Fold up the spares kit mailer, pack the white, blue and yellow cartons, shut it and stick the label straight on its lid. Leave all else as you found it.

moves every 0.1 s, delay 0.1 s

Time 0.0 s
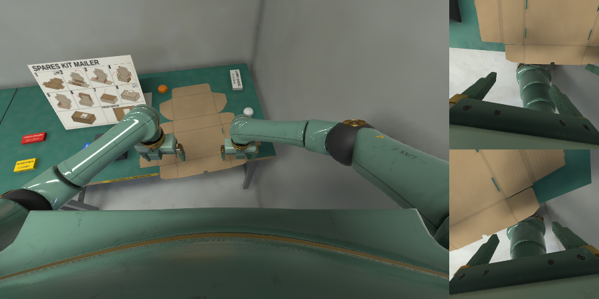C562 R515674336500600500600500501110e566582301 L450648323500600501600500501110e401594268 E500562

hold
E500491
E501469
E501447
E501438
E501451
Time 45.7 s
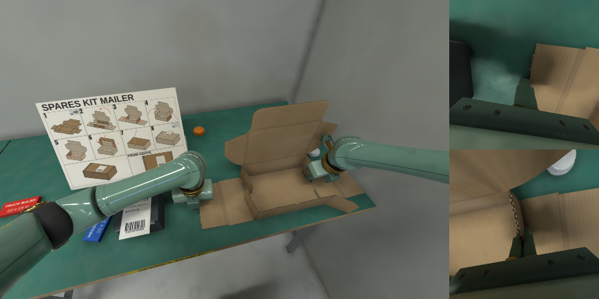C547 R578639350492596528596500527002e620553283 L478643323498600506599501514000e415588287 E500547

L504496501517497503500
L504495501515493500500
L504495500509490494500
L504496500503489488500
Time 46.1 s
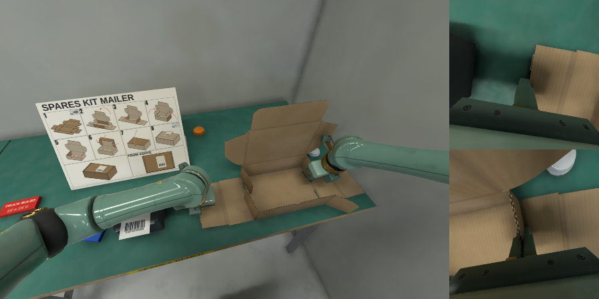C547 R579639351492596528596500527002e620553283 L478641323493596528598502520000e414590284 E500547

L504496500501493483500
L504495501502498481500
L505496502503501480500
R499511498498499500500 L506496502504502481500
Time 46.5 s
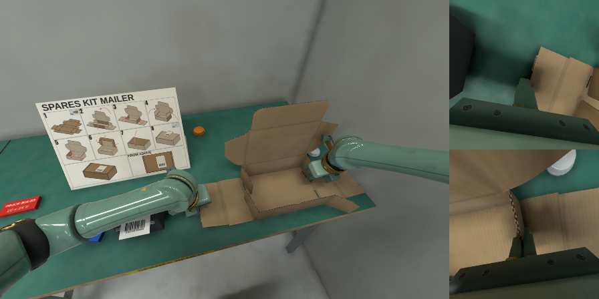C547 R579639351492596528596500527002e620553283 L479639323510594531594480529000e406591278 E500547

R498509498497499500500 L508496502506505483500
R498507498495500499500 L511496504507508484500
R498505499494500499500 L516493506508509484500
R497503499494499499500 L522489508508507486500
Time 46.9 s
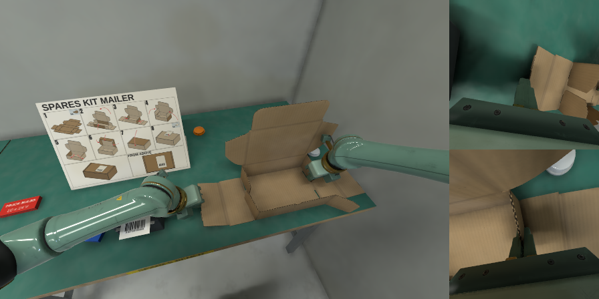C547 R579639351493596527597500526003e619553284 L481638324535586537588456520000e397591270 E500547

L529485510505504493500
R497503498497498500500 L534481512502501500500
L534477512500499506500
L534475512499499510500
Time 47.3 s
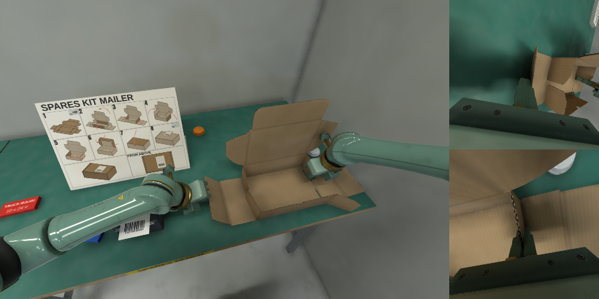C547 R579639351494597523597500525003e618552285 L491631327546579540583446511000e401592272 E500547

L534475512500498512500
L532476512500497514500e551487538
L530477512501496517500
L528479512501496519500
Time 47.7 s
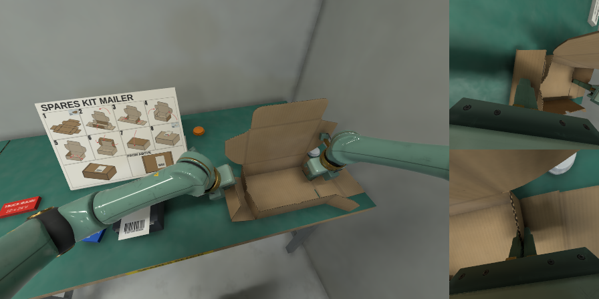C547 R578639351494597522597500525003e617552285 L504621332532586540591460514000e419590287 E500547

L528482509501496520500
L526485507501496519540
L517492505501497514540
L508497503501498509540
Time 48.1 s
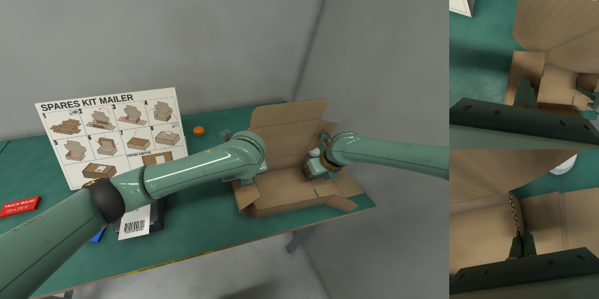C547 R578639351494597523597500526002e617552285 L516614335505591542597486519009e443581297 E500547

L503501501500498506540
L503503501500498505540
L504512500500499505533
L502523500499500504500
